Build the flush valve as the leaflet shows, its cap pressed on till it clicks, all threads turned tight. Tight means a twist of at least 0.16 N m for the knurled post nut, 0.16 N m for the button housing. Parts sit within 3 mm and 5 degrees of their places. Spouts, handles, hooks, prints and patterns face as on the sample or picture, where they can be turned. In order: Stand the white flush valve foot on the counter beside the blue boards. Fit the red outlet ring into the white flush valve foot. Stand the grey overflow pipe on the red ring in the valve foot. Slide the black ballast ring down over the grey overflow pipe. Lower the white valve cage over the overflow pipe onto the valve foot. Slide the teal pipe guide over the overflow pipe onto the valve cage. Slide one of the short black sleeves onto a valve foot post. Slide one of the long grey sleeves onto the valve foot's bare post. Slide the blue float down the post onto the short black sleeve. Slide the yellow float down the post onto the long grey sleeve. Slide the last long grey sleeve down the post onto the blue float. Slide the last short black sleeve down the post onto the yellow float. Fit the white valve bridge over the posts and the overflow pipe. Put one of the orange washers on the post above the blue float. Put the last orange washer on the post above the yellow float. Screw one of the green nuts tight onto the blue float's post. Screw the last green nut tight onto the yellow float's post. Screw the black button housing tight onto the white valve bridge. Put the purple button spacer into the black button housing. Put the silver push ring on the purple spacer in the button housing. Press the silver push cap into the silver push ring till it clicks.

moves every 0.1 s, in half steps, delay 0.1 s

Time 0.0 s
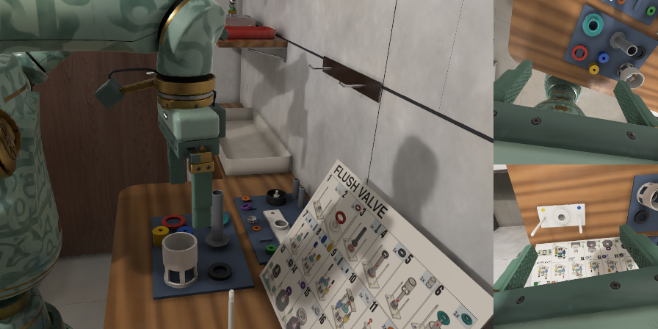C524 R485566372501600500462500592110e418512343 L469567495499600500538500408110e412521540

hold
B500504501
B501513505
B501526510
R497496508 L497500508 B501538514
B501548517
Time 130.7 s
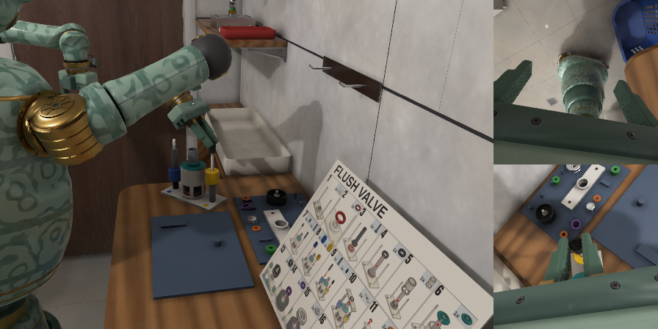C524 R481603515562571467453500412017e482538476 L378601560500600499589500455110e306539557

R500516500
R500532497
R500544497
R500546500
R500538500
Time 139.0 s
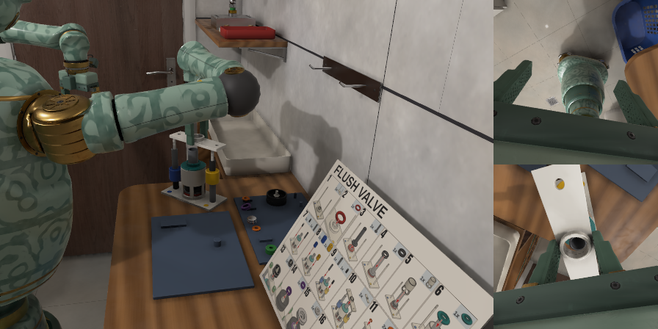C524 R468604523500600500443500418043e497552457 L378601560500600499589500455110e306539557

R491500503
R497500500
hold
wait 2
R499500499
R499504499
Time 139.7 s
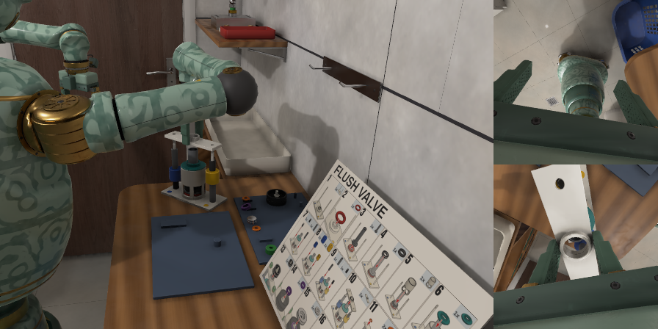C524 R465604525499600501445500416043e496552459 L378601560500600499589500455110e306539557

R500508500
R500510500
R500510500501500499500
R500508497
R500508497
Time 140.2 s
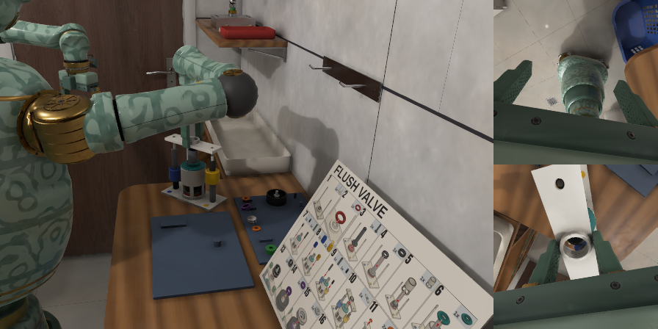C524 R465607525500600501445501416043e496554459 L378601560500600499589500455110e306539557

R500510500
R500510500
R499508499
R499508499
R499508499
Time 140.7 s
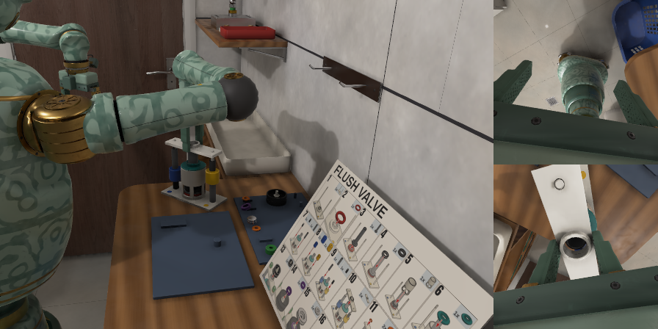C524 R465610525500600501445501416043e496555459 L378601560500600499589500455110e306539557

R500510500
R500510500
R499508499
R499508499
R501506499
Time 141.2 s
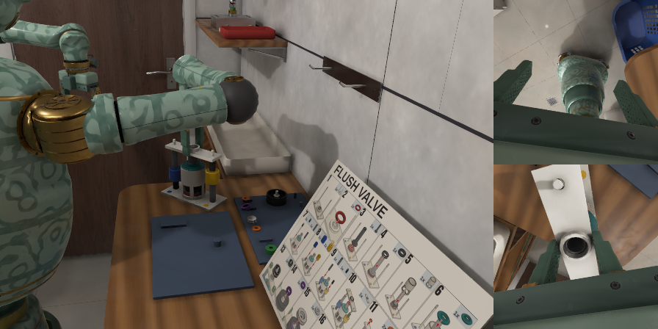C524 R465612525500600501445501416043e496557459 L378601560500600499589500455110e306539557

R501502499
hold
hold
R499500499500500500510
R499500499500500500508
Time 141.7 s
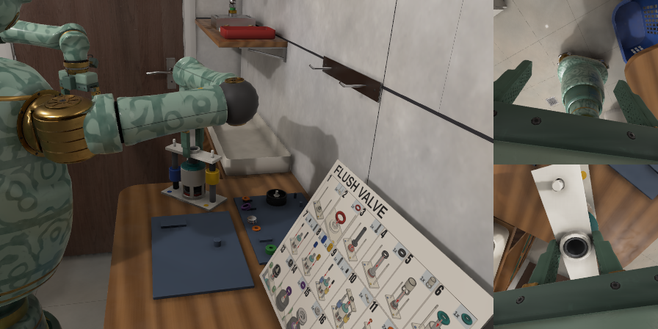C524 R466613525500600501445501416053e497557459 L378601560500600499589500455110e306539557

hold
hold
R500494500
R500488500
R502478496
R506470492500502500500
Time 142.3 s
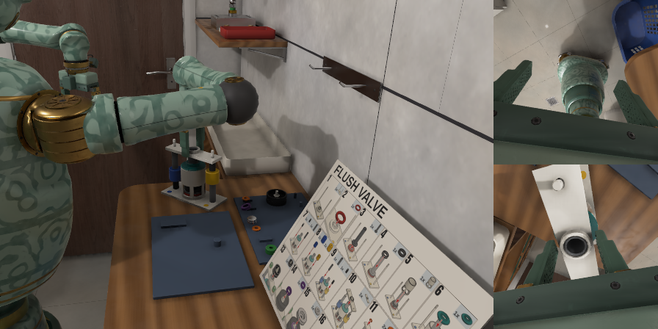C524 R466612525500600501445501416051e496557459 L378601560500600499589500455110e306539557

R516468482500506500500
R532468470500512500500
R543472459500516500500
R549478450500518500500
R552490448497518500485
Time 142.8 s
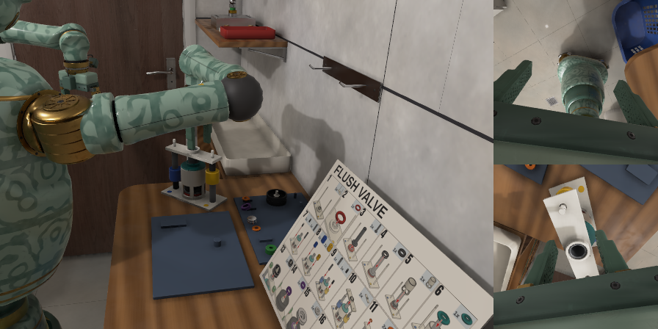C524 R472604519500600502439501421051e499553451 L378601560500600499589500455110e306539557

R552502448497518500500
R552518450500518500500
R554534449500518500500
R552550448500520500500
R552558448500520500500
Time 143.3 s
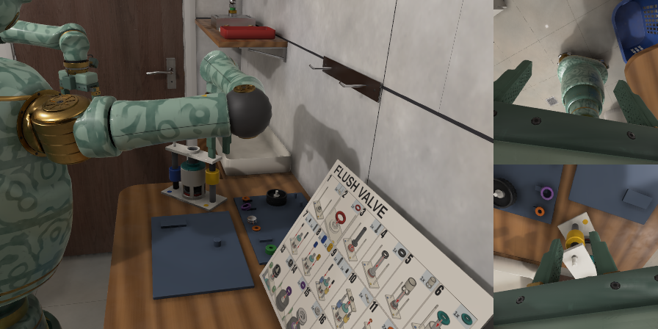C524 R487607505500600501426500433036e502556434 L378601560500600499589500455110e306539557

R554564449499518499500
R554566449499518499500
R552566448500518500500
R551564449500520500500
R548560454500518500500
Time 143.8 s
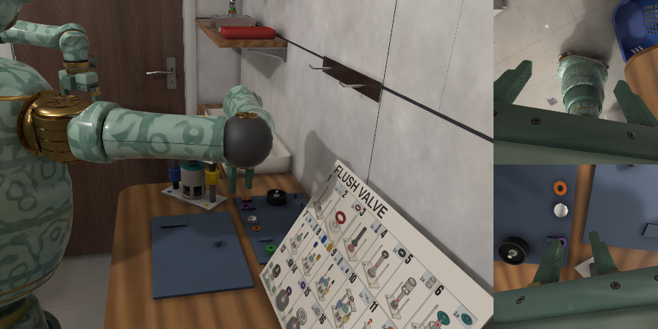C524 R503627489500600501414500449036e502565416 L378601560500600499589500455110e306539557

R539554463500514500500
R526542475501510499500
R515526483
R506512492
R503504497
